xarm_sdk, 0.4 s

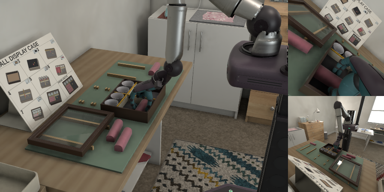R 497 63 841, 8 1 -100, 100 2 8, 39, tips 15 20 124, 24 74 126, 7 74 125, -10 40 65, -22 39 57. Base. Camera 55 1248 1599, 30 -82 -49, -94 -34 0
arm.set_servo_cartesian([496.7, 63.5, 841.0, 175.5, -0.5, 91.3])
arm.set_gripper_position(348)
arm.move_thumb(14.7, 19.8, 124.4)
arm.move_index(23.7, 74.1, 125.5)
arm.move_middle(6.6, 73.9, 125.2)
arm.move_ring(-9.7, 40.2, 65.1)
arm.move_little(-21.6, 39.1, 57.3)
base.move(0.0, 0.0, 0.0)

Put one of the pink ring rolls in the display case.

arm.set_servo_cartesian([504.4, 64.3, 864.6, 175.5, -0.6, 91.3])
arm.set_gripper_position(337)
arm.move_thumb(14.7, 22.6, 124.4)
arm.move_index(23.7, 71.2, 125.5)
arm.move_middle(6.6, 71.0, 125.2)
arm.move_ring(-9.7, 40.2, 65.3)
arm.move_little(-21.1, 39.0, 59.2)
base.move(0.1, 0.0, 0.0)
